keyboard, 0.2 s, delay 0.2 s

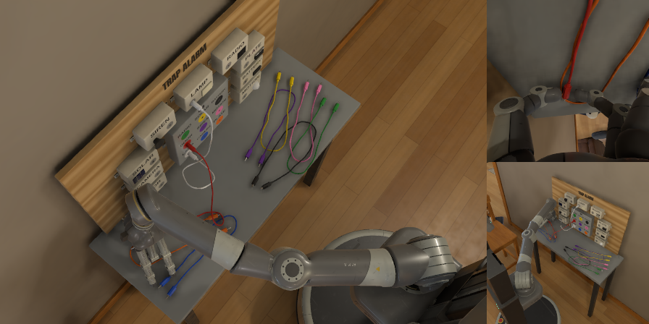R -265 1481 346, -19 97 -15, 59 -1 -81, 20, tips 0 -23 158, 30 126 156, 0 20 160, -30 119 162. Base. Camera 1490, 2 92 38, 100 -3 0

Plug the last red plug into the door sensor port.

> x5 thumb 0 4 0 middle 0 -4 0
